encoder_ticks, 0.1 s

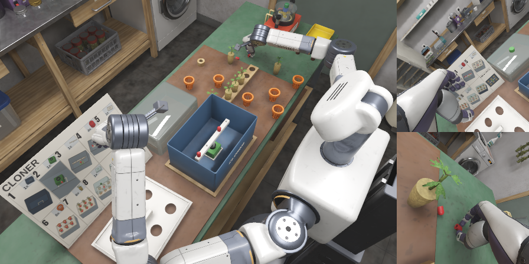R joints 63 71 -67 83 46 -71 47, 570 -586 18, -15 -20 -97, 83 -56 -1, 2, tips 16 35 123, 16 61 124, 7 43 70, -10 40 62, -21 39 57. L joints 97 57 -53 104 82 -101 34, 520 280 337, 0 0 -100, -99 17 0, 59, tips 15 -10 124, 21 -85 126, 4 -84 125, -12 -85 122, -27 -87 109. Torso joints 644. Base. Camera 105 510 1022, 33 -46 -82, -82 -58 -1
2764,2857,1289,2996,2566,1241,2582,2,16,35,123,16,61,124,7,43,70,-10,40,62,-21,39,57,3152,2693,1447,3235,2978,899,2434,59,15,-10,124,21,-85,126,4,-84,125,-12,-85,122,-27,-87,109,644,0,0,2048

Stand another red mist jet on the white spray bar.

2734,2905,1318,2999,2662,1338,2584,12,15,28,125,15,66,125,6,43,73,-10,40,65,-21,39,59,3152,2693,1447,3235,2977,899,2434,60,15,-9,124,21,-85,126,4,-84,125,-12,-85,122,-28,-87,109,644,0,0,2048
